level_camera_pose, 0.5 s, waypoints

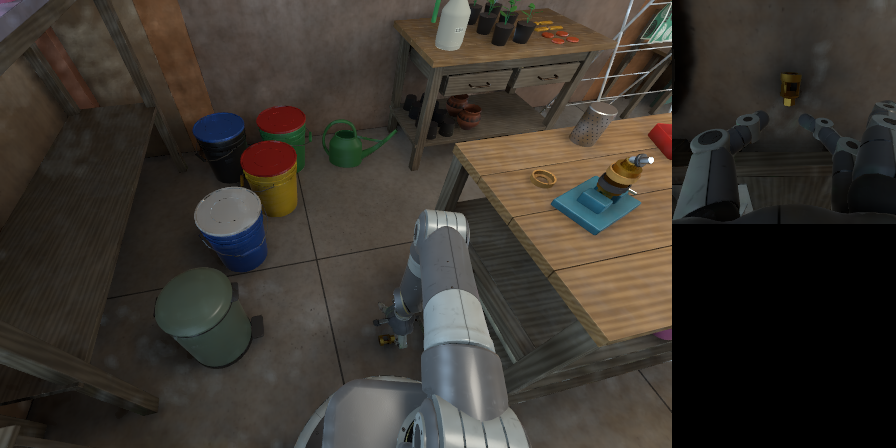R 231 1200 458, 0 100 0, -16 0 99, 40, tips 0 -33 176, 30 119 162, 0 31 178, -30 125 157. Base. Head 4 50. Camera 1324, 0 77 64, 100 0 0
R558800364500600500484500599040t500500500i500500500m500500500r500500500 B500500500 E500500

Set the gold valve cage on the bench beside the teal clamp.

R559812368500600500484500599032t500503499i500506495m500496499r500500501
